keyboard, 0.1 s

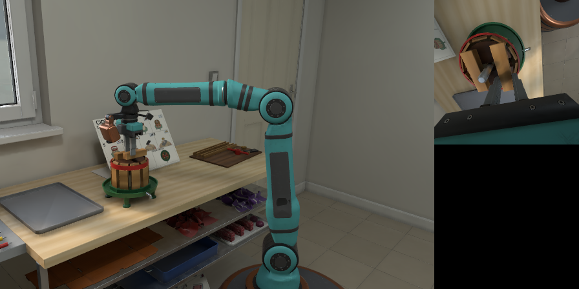R -323 457 1422, 0 100 -1, 73 -1 -68, 24. Base. Camera 671, 1 28 96, 100 -4 0

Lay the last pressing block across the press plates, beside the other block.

> x23
